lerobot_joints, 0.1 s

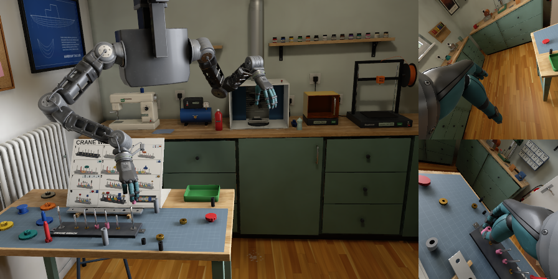R joints 23 53 -57 102 14 -53 65, 504 -274 115, 0 0 -100, 100 -9 0, 5, tips 16 37 123, 24 57 125, 6 57 124, -10 42 56. L joints -39 28 50 144 56 -82 -1, 303 439 353, 0 0 -100, -100 0 0, 96, tips 15 12 123, 21 -106 124, 4 -106 125, -13 -107 122. Torso joints 567. Base. Camera 1680 -485 660, -88 40 -28, 42 90 -5
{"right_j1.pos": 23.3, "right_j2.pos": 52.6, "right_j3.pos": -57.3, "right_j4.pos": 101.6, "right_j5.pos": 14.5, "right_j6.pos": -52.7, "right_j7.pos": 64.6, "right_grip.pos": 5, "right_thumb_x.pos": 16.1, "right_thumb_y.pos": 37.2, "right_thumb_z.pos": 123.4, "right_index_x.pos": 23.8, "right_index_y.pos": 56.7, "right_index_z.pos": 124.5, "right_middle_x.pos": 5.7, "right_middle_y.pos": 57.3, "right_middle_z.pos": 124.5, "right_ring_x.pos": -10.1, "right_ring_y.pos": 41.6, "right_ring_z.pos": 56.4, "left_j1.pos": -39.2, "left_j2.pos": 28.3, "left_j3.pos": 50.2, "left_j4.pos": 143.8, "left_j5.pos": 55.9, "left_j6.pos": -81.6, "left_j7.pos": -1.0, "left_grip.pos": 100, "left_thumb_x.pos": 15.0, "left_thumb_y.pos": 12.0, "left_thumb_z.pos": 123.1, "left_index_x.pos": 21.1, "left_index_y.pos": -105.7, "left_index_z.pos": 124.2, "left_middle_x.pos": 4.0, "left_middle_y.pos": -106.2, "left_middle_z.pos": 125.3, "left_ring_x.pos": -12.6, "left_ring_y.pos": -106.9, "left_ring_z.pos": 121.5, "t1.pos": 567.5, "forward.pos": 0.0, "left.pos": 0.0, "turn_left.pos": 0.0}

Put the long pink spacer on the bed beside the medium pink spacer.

{"right_j1.pos": 23.5, "right_j2.pos": 56.9, "right_j3.pos": -55.1, "right_j4.pos": 101.0, "right_j5.pos": 19.0, "right_j6.pos": -50.6, "right_j7.pos": 63.1, "right_grip.pos": 0, "right_thumb_x.pos": 15.1, "right_thumb_y.pos": 50.2, "right_thumb_z.pos": 119.4, "right_index_x.pos": 22.7, "right_index_y.pos": 50.3, "right_index_z.pos": 122.5, "right_middle_x.pos": 5.4, "right_middle_y.pos": 51.3, "right_middle_z.pos": 121.7, "right_ring_x.pos": -10.2, "right_ring_y.pos": 42.6, "right_ring_z.pos": 55.8, "left_j1.pos": -39.2, "left_j2.pos": 28.3, "left_j3.pos": 50.2, "left_j4.pos": 143.8, "left_j5.pos": 55.9, "left_j6.pos": -81.6, "left_j7.pos": -1.0, "left_grip.pos": 100, "left_thumb_x.pos": 15.0, "left_thumb_y.pos": 12.0, "left_thumb_z.pos": 123.1, "left_index_x.pos": 21.1, "left_index_y.pos": -105.7, "left_index_z.pos": 124.2, "left_middle_x.pos": 4.0, "left_middle_y.pos": -106.2, "left_middle_z.pos": 125.3, "left_ring_x.pos": -12.6, "left_ring_y.pos": -106.9, "left_ring_z.pos": 121.5, "t1.pos": 567.4, "forward.pos": 0.1, "left.pos": 0.1, "turn_left.pos": 0.0}
